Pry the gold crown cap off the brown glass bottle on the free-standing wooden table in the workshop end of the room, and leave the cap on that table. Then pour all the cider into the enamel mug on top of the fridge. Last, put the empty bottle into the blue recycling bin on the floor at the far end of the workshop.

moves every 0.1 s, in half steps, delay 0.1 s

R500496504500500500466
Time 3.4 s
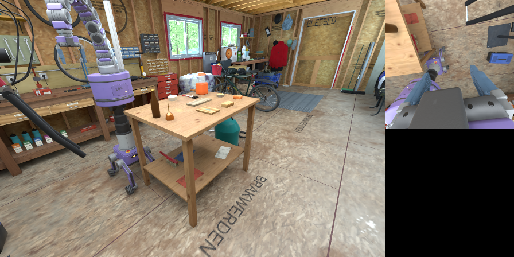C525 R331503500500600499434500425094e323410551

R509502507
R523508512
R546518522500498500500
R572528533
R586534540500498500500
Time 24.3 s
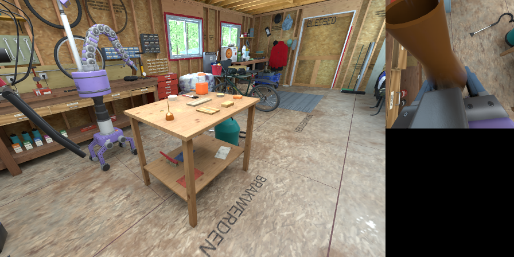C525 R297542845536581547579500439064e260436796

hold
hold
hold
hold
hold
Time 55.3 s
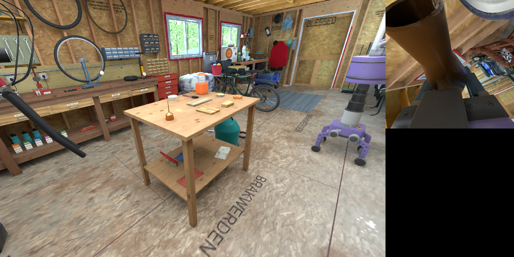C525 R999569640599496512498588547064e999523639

hold
hold
hold
hold
hold
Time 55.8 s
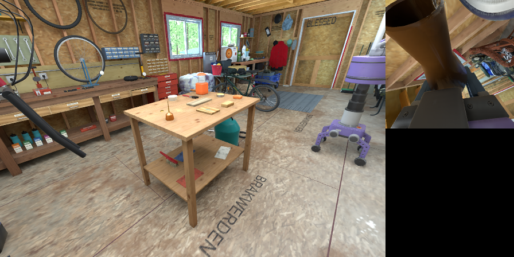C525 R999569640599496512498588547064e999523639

hold
hold
R493488495507500493500
R489478489515500488500
R489478487517500490500
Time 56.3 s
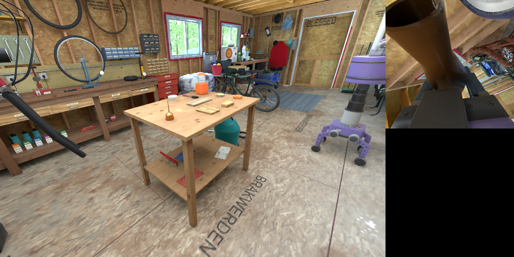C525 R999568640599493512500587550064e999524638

R491480491515500492500
R493484495511500493500
R493488495507500493500
hold
R496496500500500500500
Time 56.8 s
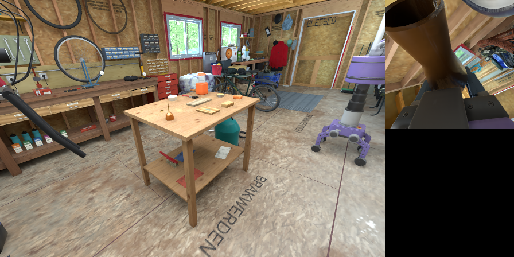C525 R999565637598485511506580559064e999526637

R498502504494500505500
R501508508487500507500
R505514514479500512500
R506518518472500519500
R506522518470498521500
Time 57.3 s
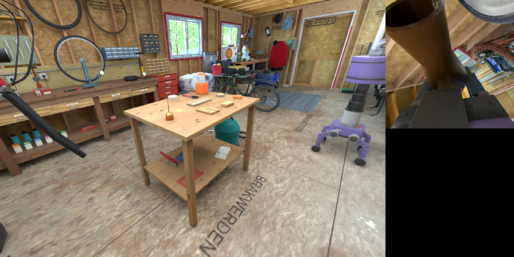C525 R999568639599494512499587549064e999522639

R506522518470498519500
R503526514470500521500
R503524512470500521500
R501526510470500521500
R501524508470500519500
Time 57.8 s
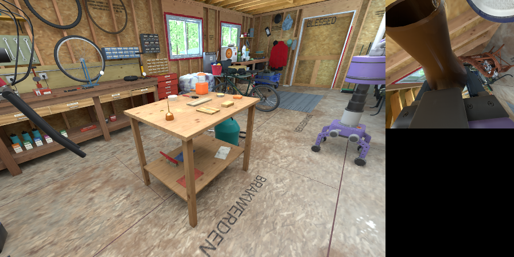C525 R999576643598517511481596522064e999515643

R498520504470500519500
R494512501470498519500
R487494485468498517500
R481472472467498513500
R476456462467498513500
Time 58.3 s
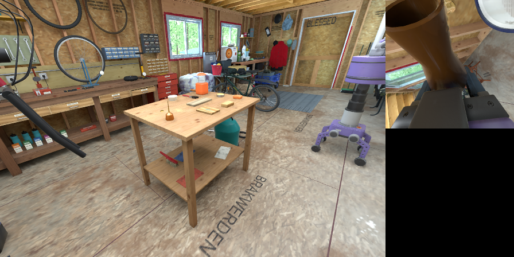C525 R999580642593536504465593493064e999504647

R474450456467498511500
R474450456467498511500
R475448454465496511500
R469452453465496511500
R465454445467498511500
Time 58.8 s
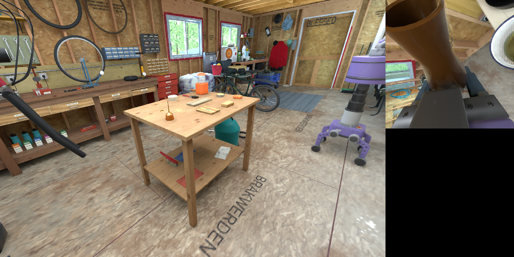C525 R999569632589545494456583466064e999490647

R453468434471500515500
R442478423472502519500
R433486414474502521500
R429490414474502521500
R427490413474502521500
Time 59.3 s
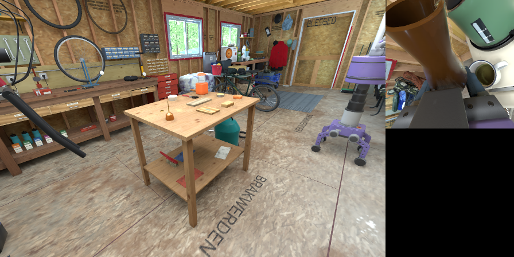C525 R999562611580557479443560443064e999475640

R429488414474502521500
R431490414472502519500
R430498416472502519500
R430510420472502519500
R432520424470502519500
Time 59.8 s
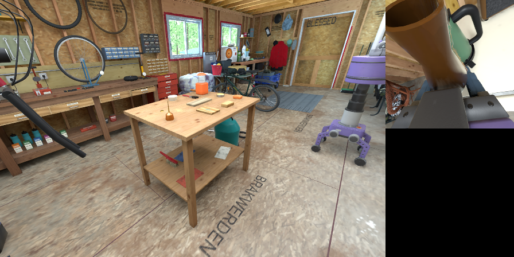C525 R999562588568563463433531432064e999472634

R433526428470500517500
R433530432470500517500
R446544445475500512500
R462560463483500508500
R480578482490500505500
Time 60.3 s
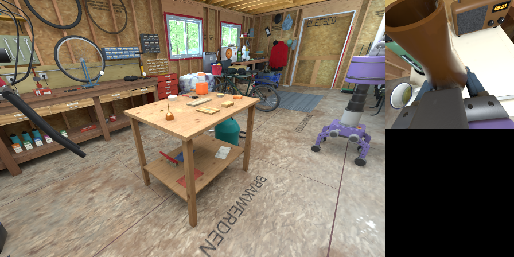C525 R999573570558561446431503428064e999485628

R492584497
R498566502
R498542502
R498524504
R496514504
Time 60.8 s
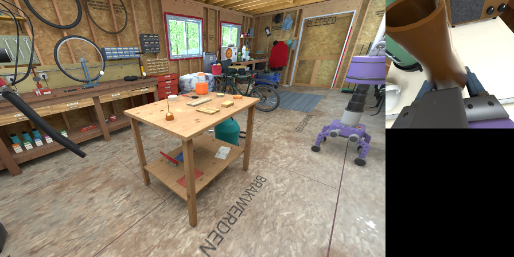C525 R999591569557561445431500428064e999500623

hold
hold
hold
R498504500502502500521
hold
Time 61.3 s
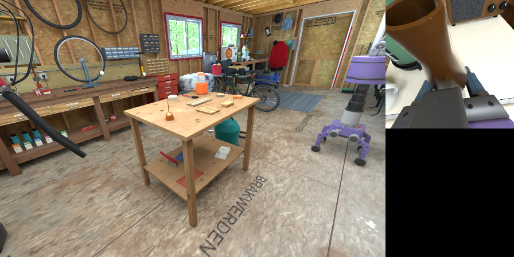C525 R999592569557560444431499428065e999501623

hold
hold
hold
hold
R498486500
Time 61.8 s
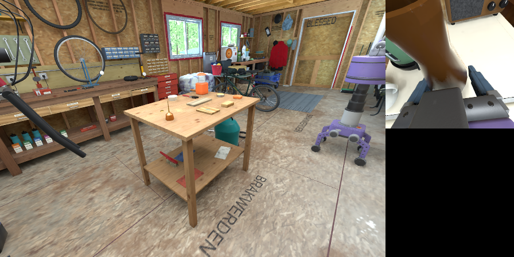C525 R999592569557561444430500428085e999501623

R496470500502500502500
R496450502504500504500
R496430502507500505500
R496424502511500509500
R496432504515500513500
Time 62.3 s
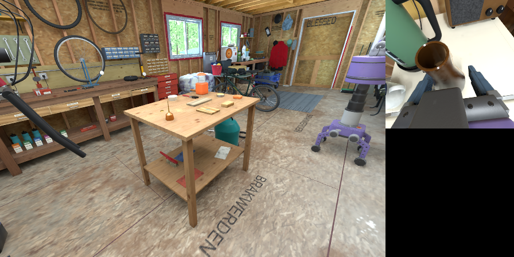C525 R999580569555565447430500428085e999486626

R496452504515500515470
R496472502511500511500
R496488502509500507500
R496490500507500507500
R502482496505500508500
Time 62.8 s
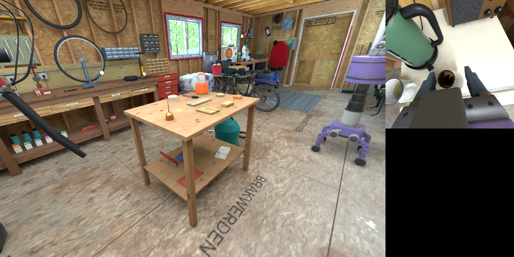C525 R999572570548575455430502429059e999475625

R504480498505500508500
R496488502507500507500
R494490503505500506500
R498486500505502508500
R498486500507502507500
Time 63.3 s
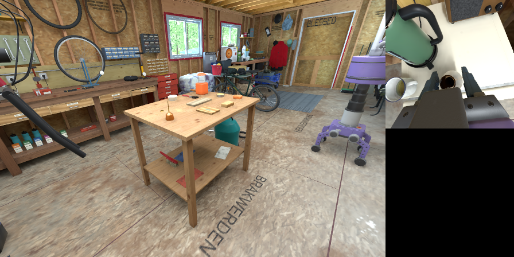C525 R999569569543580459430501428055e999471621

R493492507509500507500
R489496507507500509500
R492490503507500509500
R496486502507500507500
R496484502507500507500
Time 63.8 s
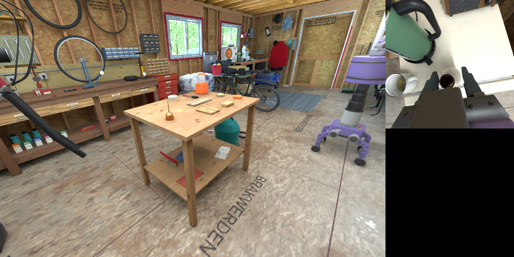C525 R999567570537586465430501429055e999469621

R494486505509500509500
hold
R498494502
hold
hold
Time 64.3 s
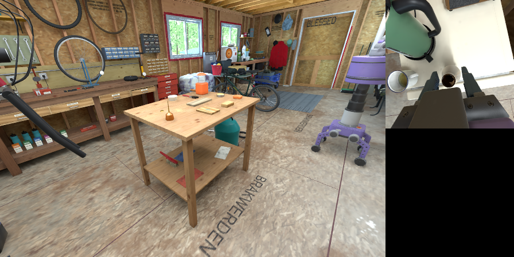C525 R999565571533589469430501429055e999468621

R498496500500500500460
R498496500500500500460
R498496500500500500460
R498498500500500500460
hold
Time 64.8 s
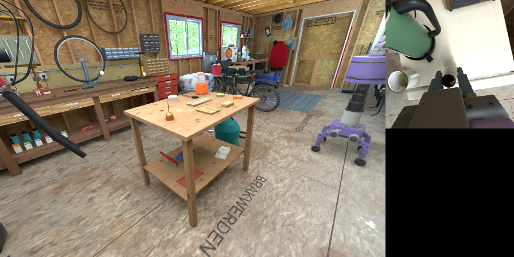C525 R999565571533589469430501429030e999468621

hold
R496496500
R496490500
R496480500
R492456505
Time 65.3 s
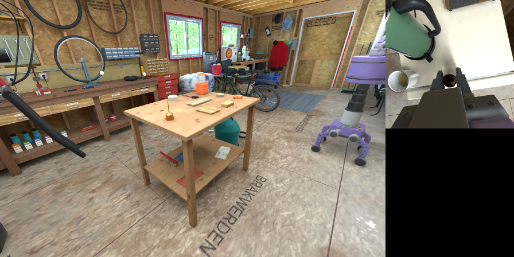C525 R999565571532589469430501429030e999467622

R487434511
R481412516
R474406521
R468408527
R459422534502500502500
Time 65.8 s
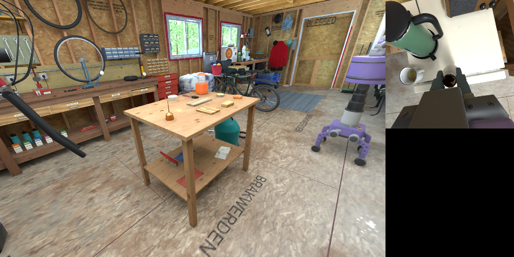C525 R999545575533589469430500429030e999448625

R444446548505500506500
R431470557507502507500
R420488566509502509500
R416492570509502509500e454466521
R415496573511502511500e454468523
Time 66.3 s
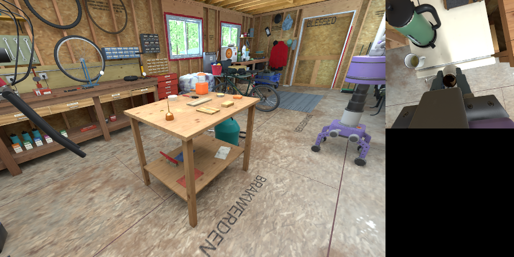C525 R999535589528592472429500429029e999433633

R415496573511500509500
R414498571511500509500
R417496572509502509500
R419496572509502511500
R424496566509502509500
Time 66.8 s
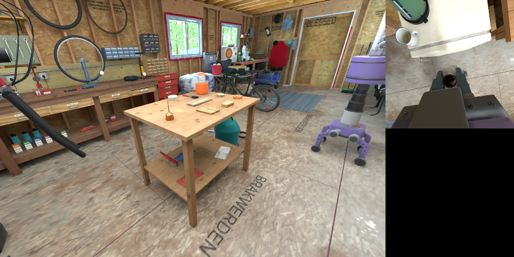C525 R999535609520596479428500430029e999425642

R441498550509502507500
R459496532507500505500
R477498516
R493498507
R498496502
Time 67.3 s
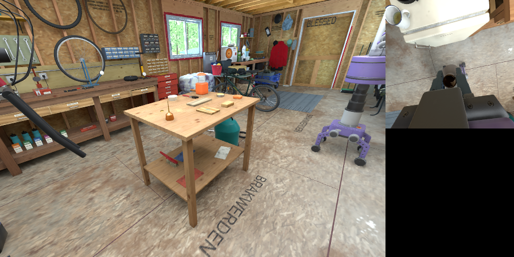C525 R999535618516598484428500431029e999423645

hold
hold
B499494496
B498484488
B497473480
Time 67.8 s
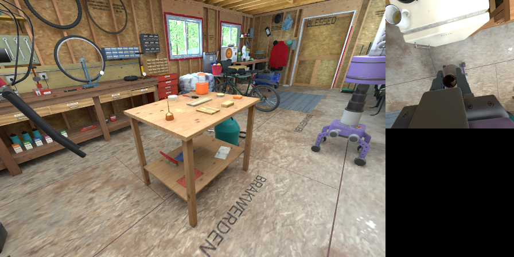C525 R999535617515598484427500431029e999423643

B495462473
B493453466
B492446461
B491441456
B490438453
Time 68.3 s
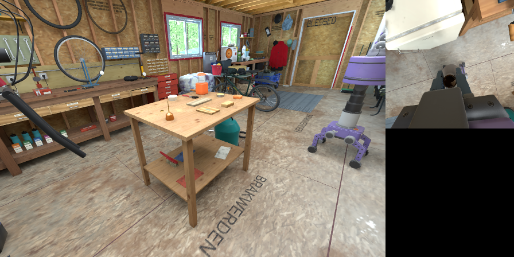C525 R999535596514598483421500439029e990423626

B489436452
B489436453
B489439454
B490443456
B492448461
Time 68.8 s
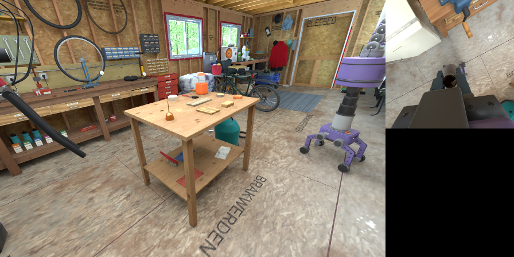C525 R968535568510598480410501456029e939422604

B494455467
B495464473
B496474481
B498486489
B500495496
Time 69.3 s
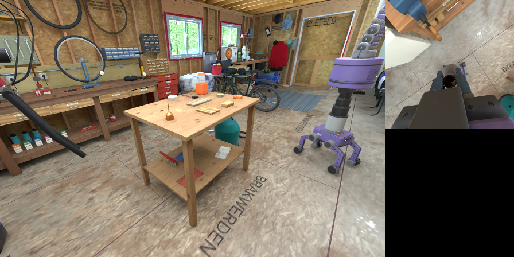C525 R937535557508598480406501466029e917422597

B502498499
B506496499
B510493497
B513489496
B516486494
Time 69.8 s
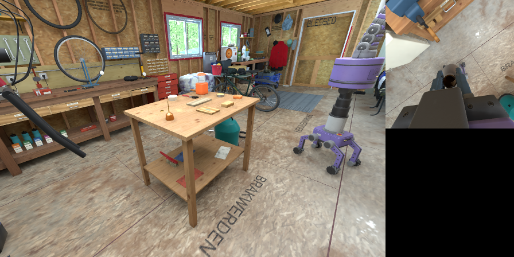C525 R937535554507598479406500467029e914423592

B519484493
B522483492
B525481491
B529479490
B532477489
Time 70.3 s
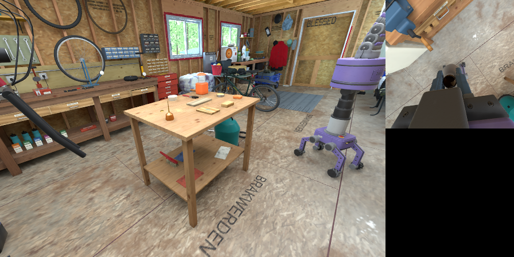C525 R927535538507598479405500470029e906423576

B534474487
B536472486
B539469486
B542467485
B544465484
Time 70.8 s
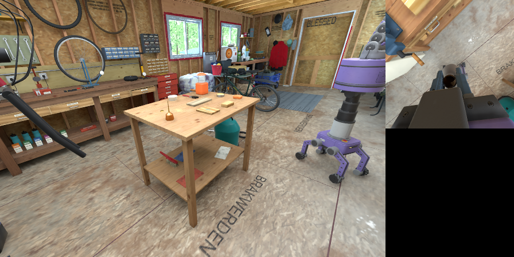C525 R912535513506598479403500474029e892423551

B546464483
B548463482
B550461481
B552459481
B554458481
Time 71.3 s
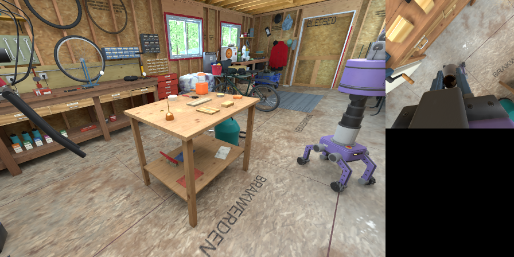C525 R890535480504598478402500481029e872423519

B555457480
B556456479
B557455479
B557455479
B558454479
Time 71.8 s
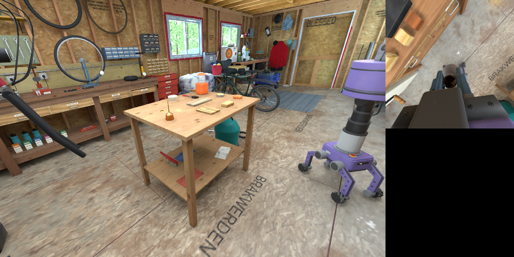C525 R862535444503598478401500489029e847423484

B559454479
B559454478
B559454478
B559453478
B558454479
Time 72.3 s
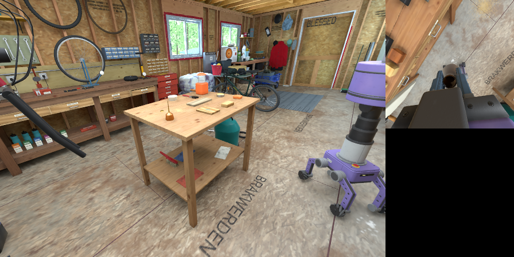C525 R830535409501598478400500497029e818422450

B557454479
B557455479
B557456479
B556457480
B554457480
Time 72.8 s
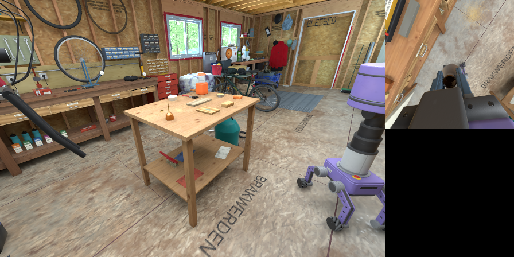C525 R795535377499598478400500505029e788422419

B552458481
B551460481
B549462482
B547463483
B545465484
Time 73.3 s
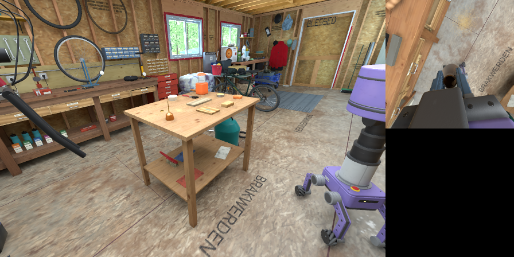C525 R762535352498598478401500512029e759422395

B543466484
B541468485
B539470486
B536472487
B533475488
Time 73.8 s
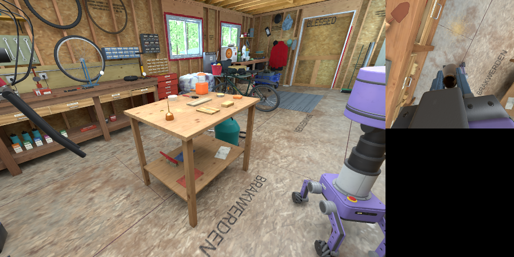C525 R734535333496598478402500518029e734422376

B530477489
B527479490
B524481491
B521484492
B517487494
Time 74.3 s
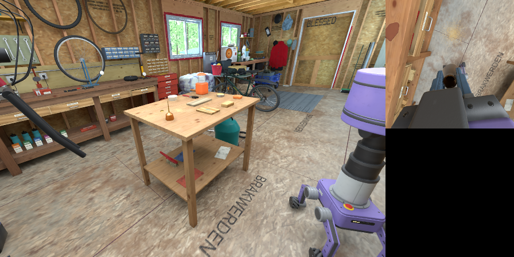C525 R715535321496598478402500522029e718422365

B514489495
B511492496
B508494497
B504497498
B502499499
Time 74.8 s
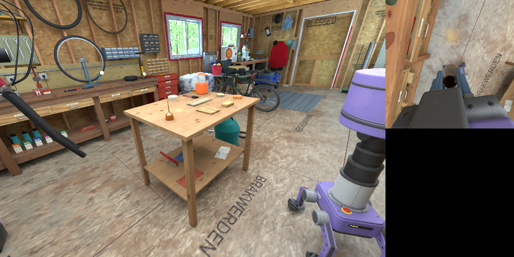C525 R707535316495598479403500523029e711422361

B503500499
B506500498
B509499497
B513499496
B516499495
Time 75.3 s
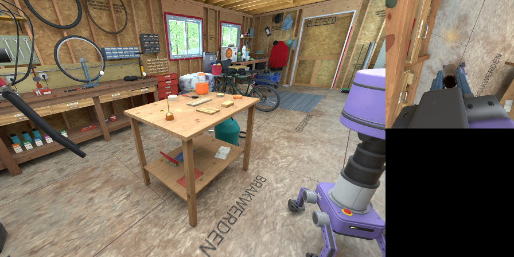C525 R706535314495598479403500524029e710423357

B520499494
B523498493
B527498491
B530498490
B533498489
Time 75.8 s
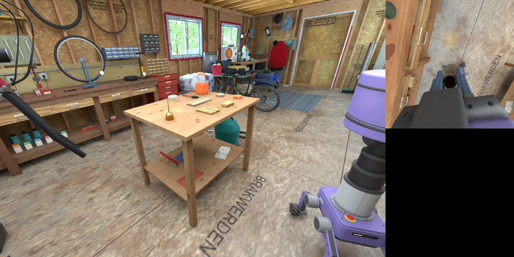C525 R698535303494598479404500527029e703423345

B536498488
B540498487
B543497486
B545497486
B548497485
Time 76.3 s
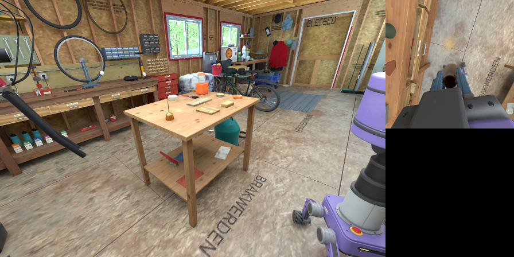C525 R685535284493598479405500531029e692423326

B551497483
B553496482
B555496482
B558496482
B560496481
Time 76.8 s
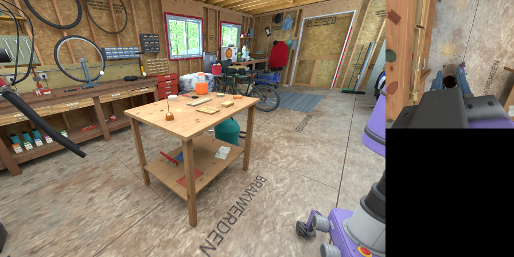C525 R667535260492598479407500538029e675423301

B562495480
B564495479
B566495478
B568495478
B569495477
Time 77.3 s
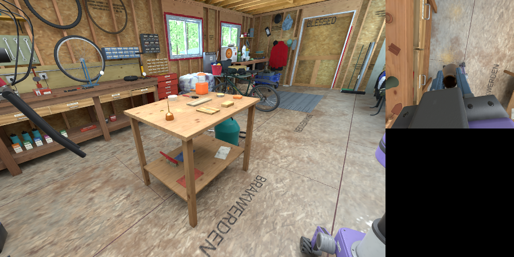C525 R641535233490598480411500545029e653423273

B570495477
B572494477
B573494476
B573494476
B574495476
